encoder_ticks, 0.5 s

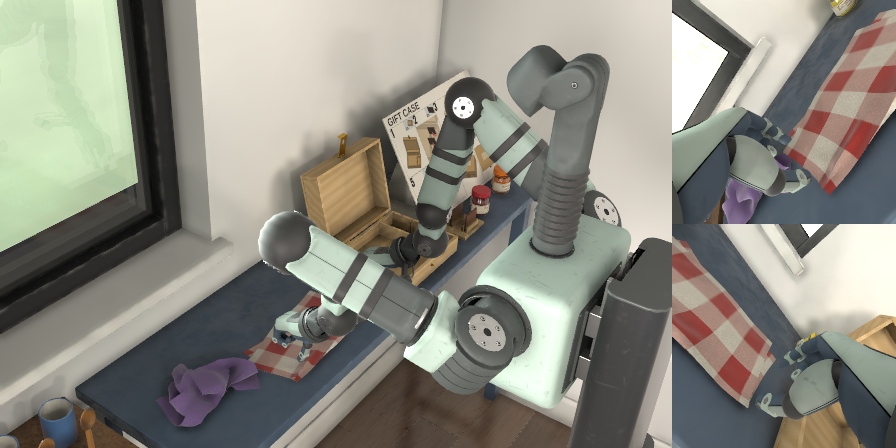R joints 131 -2 15 130 15 46 7, 473 -132 69, 19 2 -98, 98 10 19, 24, tips 13 14 105, 13 65 106, 5 37 63, -8 33 56. L joints 119 19 38 127 40 47 -3, 476 117 63, 17 0 -99, -98 12 -17, 24, tips 13 -14 105, 13 -65 106, 5 -36 62, -9 -33 55. Torso joints 710. Base. Camera -294 1061 1119, 49 -69 -54, -80 -59 2
3537,2027,2215,3524,2218,2572,2126,24,13,14,105,13,65,106,5,37,63,-8,33,56,3399,2265,2480,3489,2506,2577,2013,24,13,-14,105,13,-65,106,5,-36,62,-9,-33,55,710,0,0,2048

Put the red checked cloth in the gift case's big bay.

3573,2131,2148,3487,1941,2400,1684,28,13,11,105,13,67,106,5,37,63,-8,33,55,3424,2344,2442,3367,2245,2336,1577,28,13,-11,105,13,-67,106,5,-36,61,-9,-34,55,710,0,0,2048
